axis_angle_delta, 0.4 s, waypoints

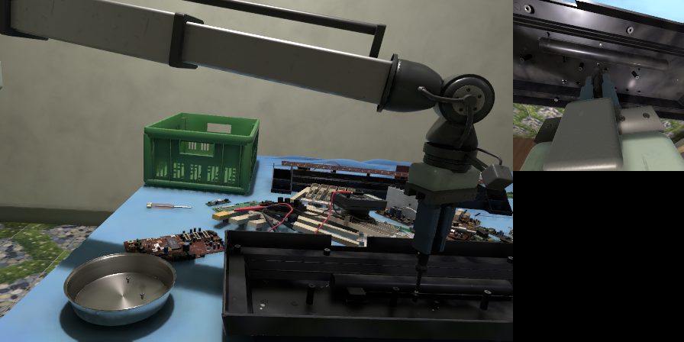R 1066 -338 109, 0 1 -100, 94 35 0, 18. Camera 746 -846 342, 9 96 -26, 99 -7 8

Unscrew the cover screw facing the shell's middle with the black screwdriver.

position: 0.1 0.1 -0.4; rotation: 0.00 0.00 1.00 38.1; gripper: 1.0
